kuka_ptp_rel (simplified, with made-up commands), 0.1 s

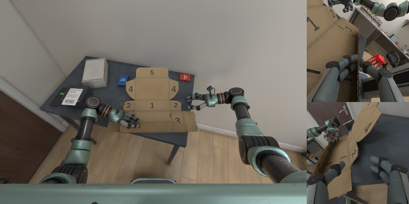R joints 29 20 48 85 -94 6, 555 -206 819, 7 93 -35, 93 -19 -31, 60, tips 0 -39 146, 12 37 146, -12 38 147. L joints 11 7 81 74 -106 30, 418 82 821, -25 -89 -39, -84 0 54, 0, tips 0 8 144, 12 -6 146, -12 -5 145. Torso joints 694. Base. Head 0 55. Camera 127 -1 1444, 57 0 -82, 0 -100 0

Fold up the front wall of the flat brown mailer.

R: PTP_REL {A1 0.05, A2 0.00, A3 -0.10, A4 -0.01, A5 -0.01, A6 -0.05}
R: GRIP(60.9)
L: PTP_REL {A1 -3.56, A2 0.72, A3 5.25, A4 -0.36, A5 3.19, A6 -4.83}
